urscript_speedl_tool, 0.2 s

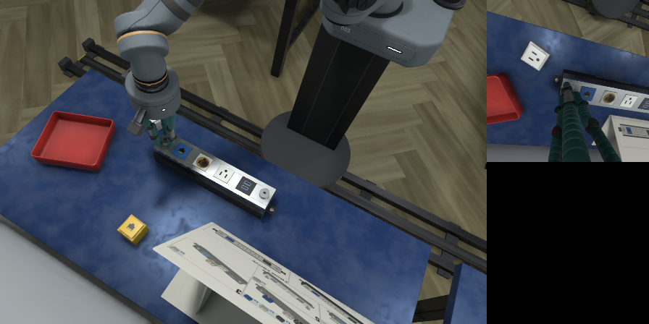R -137 675 433, -1 100 -1, 89 1 45, 23. Camera 751, 7 87 48, 100 -8 0

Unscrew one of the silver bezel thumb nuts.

speedl(in_tool([0.000, 0.000, 0.000, 0.00, -0.01, -2.25]), a=5)
rq_move(222)
